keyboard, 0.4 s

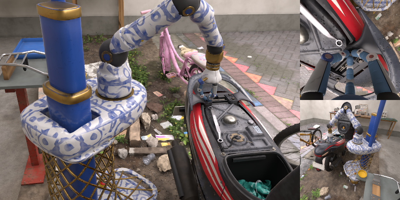R 287 653 1202, 0 100 0, -33 0 94, 7, tips 0 -10 146, 11 6 146, -10 5 146. Base. Camera 705, 1 49 87, 100 -3 0

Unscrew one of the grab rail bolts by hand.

> d1 r1 i1 q52 x7
